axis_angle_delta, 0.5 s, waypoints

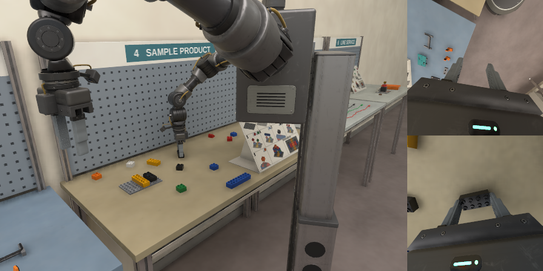R 495 -413 23, 0 0 -100, 43 -90 0, 63. L 440 420 380, 0 0 -100, -93 36 0, 54. Base. Camera 53 870 575, 22 -92 -32, -97 -23 -3

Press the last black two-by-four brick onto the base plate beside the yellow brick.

right position: 0.0 0.0 2.9; rotation: -0.35 -0.90 -0.26 0.1; gripper: 5.3
left position: 0.0 0.0 0.0
base: 0.0 0.0 0.0
